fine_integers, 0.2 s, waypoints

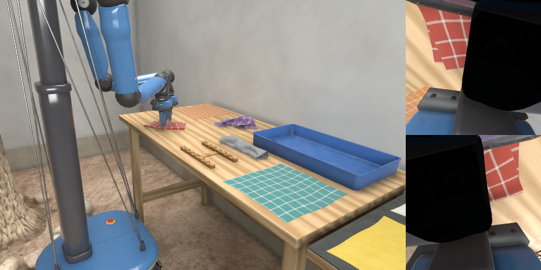R 376 38 32, 5 2 -100, 75 -66 2, 3. L 446 116 32, -2 -5 -100, -75 66 -2, 2. Base. Camera -262 -1316 478, 52 79 -32, 84 -54 1
37580,3843,3183,28637,12878,785,292,44575,11604,3158,12740,-28353,561,237,0,0,0

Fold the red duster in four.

37472,3675,2383,28692,12899,665,591,44467,11436,2558,12756,-28394,363,0,19,56,-1
